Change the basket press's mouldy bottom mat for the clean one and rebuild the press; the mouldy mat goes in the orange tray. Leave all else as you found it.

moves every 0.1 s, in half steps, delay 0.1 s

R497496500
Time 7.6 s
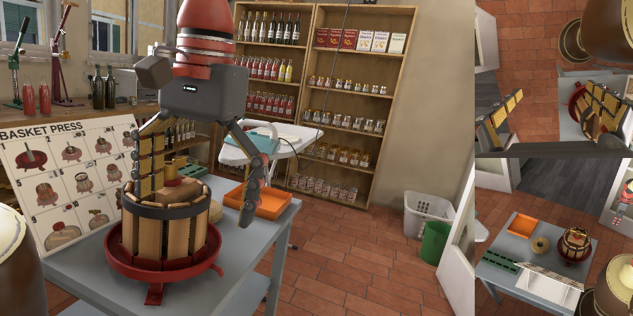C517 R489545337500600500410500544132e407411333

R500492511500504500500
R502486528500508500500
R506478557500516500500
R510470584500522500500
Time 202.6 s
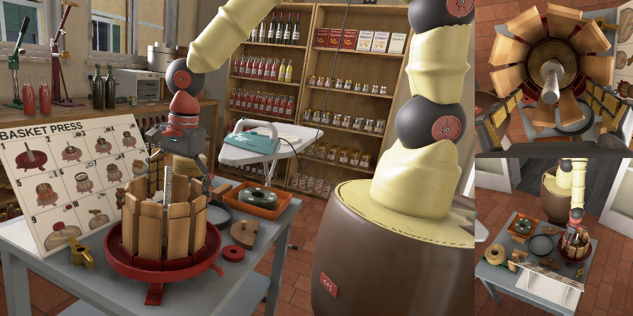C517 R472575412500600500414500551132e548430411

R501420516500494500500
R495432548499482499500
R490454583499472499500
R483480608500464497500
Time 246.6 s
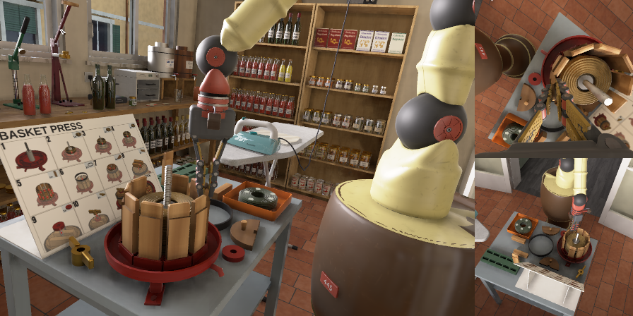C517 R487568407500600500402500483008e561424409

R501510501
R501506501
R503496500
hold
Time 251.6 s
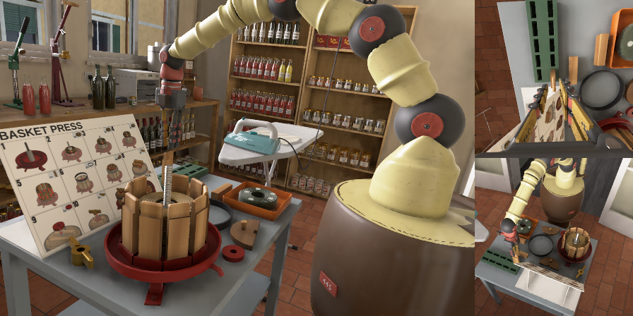C517 R444570507501600500590499456026e526456457

hold
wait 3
R503496497
hold
hold
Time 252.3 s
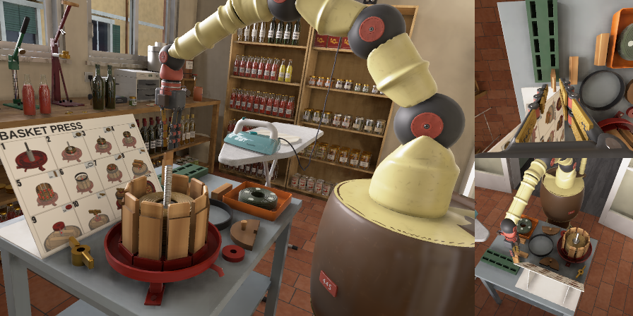C517 R444570507501600500590499456026e526456457

R503498497
R504516496
R504536496
R503548497500502500500
R501540499
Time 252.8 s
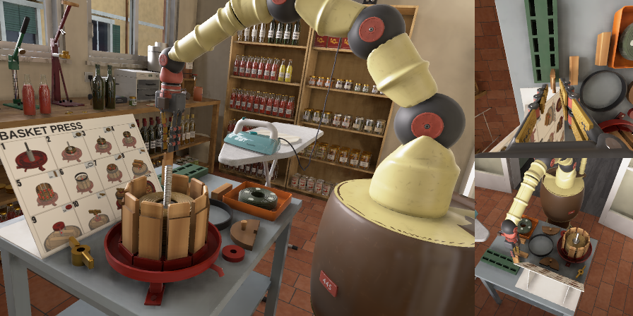C517 R445575506501600500590499456026e525459458

R504522499
R504506499
hold
hold
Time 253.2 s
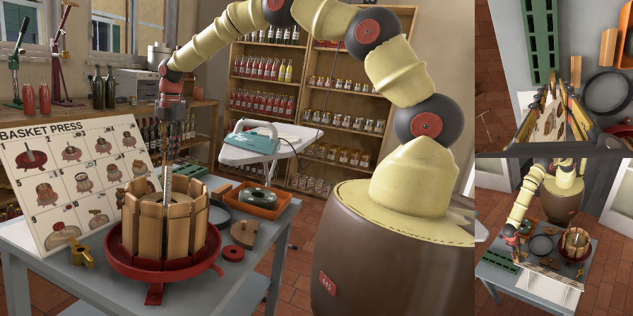C517 R444580506501600500589499455026e524461458

hold
hold
R503494497501500501474
hold
hold
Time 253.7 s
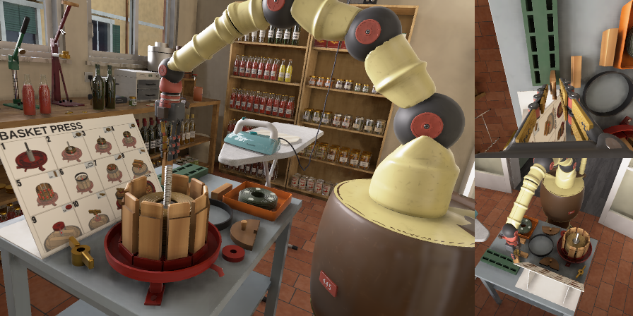C517 R444580506500600500589500455026e524460458

hold
R503498500
hold
hold
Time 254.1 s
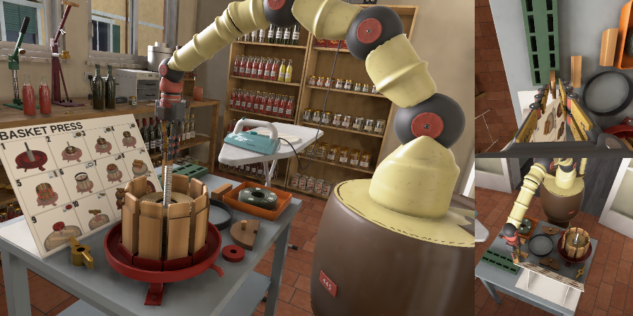C517 R444580506500600501589500455016e524460458

hold
hold
hold
hold
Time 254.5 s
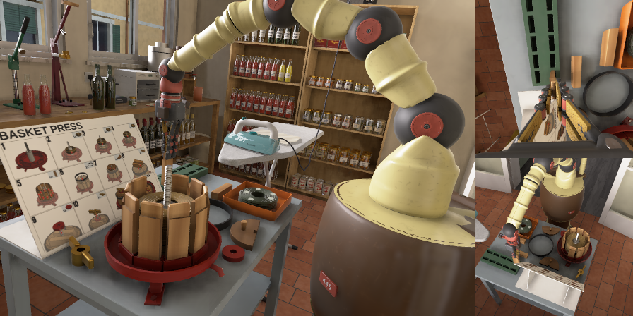C517 R444580506500600501589500455008e524460458

hold
R503478497
R504458499
R503432500
R503420500
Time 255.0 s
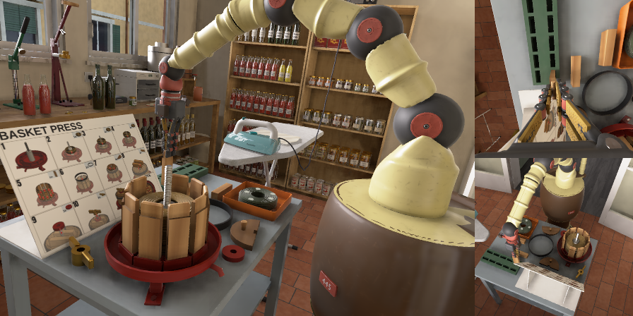C517 R445575506500600501589500455008e526457457

R501410499
R503412492
R506418462499508499500
R511432424499518499500
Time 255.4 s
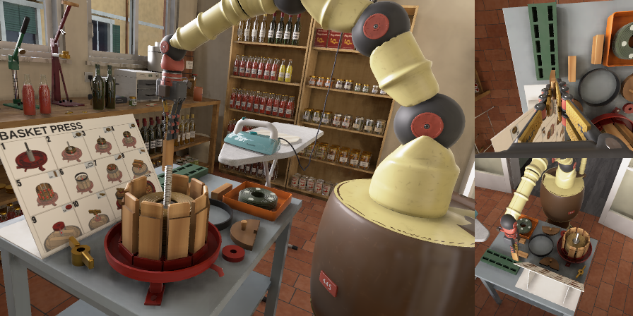C517 R444559505500600501589501455008e530449453

R514454392500526500500
R515474375500528500500
R516492368499530499500
R516498365497532500500
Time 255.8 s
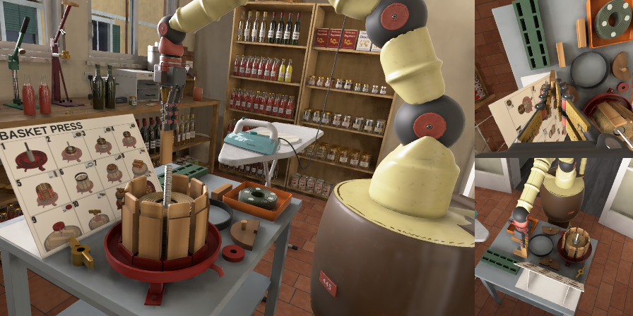C517 R447551483500600501580501440008e536439440

R516500365497532500500
R518498363497532500500
R516498368497530500500
R516502370499530499500
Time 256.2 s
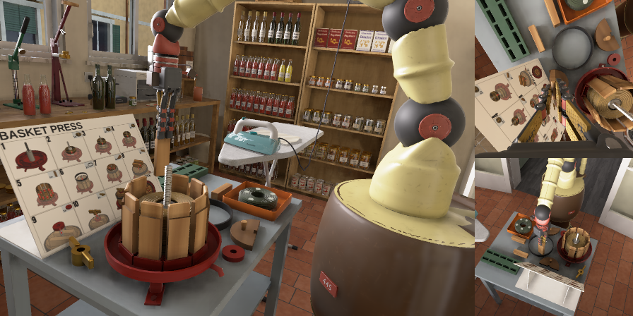C517 R450551456500600501564501423008e541432428

R515512377500528500500
R513522387499526501500
R515534416497518500500
R515538445497510500500
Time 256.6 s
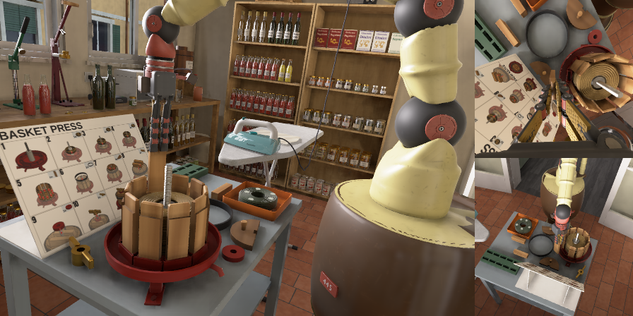C517 R452555432500600501549501413008e542431418

R517532465
R517516471
R514502479
hold
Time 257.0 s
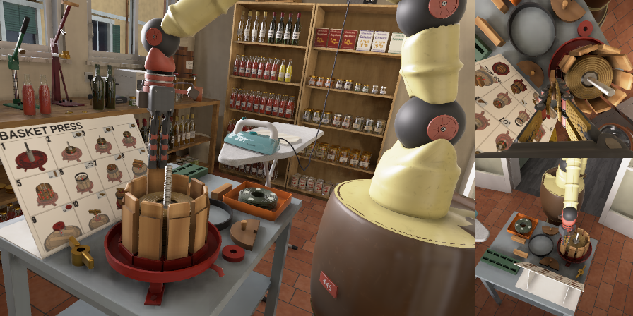C517 R455561425500600500546500411008e542431416

R503496497
hold
hold
hold
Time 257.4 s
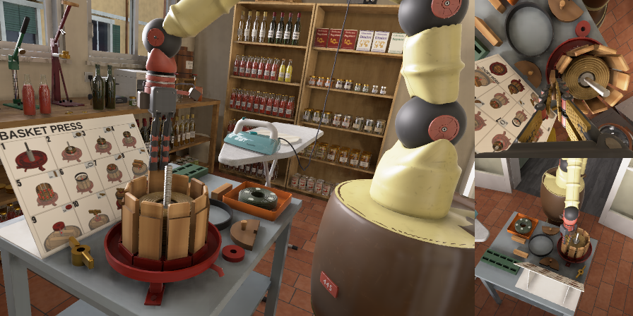C517 R456561424500600500546500411008e542431416

hold
R504496496
R506496492
R508498488
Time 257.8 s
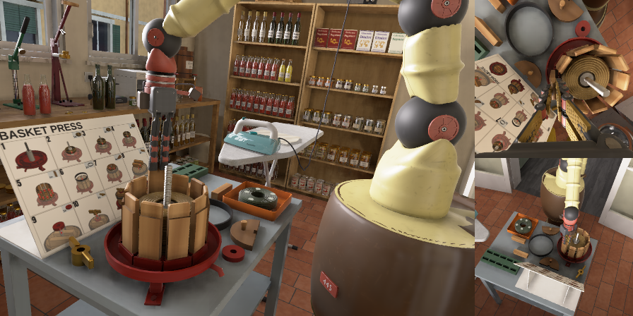C517 R456561424500600500546500411008e542431416

R508498488
R508498488
R507496490
hold
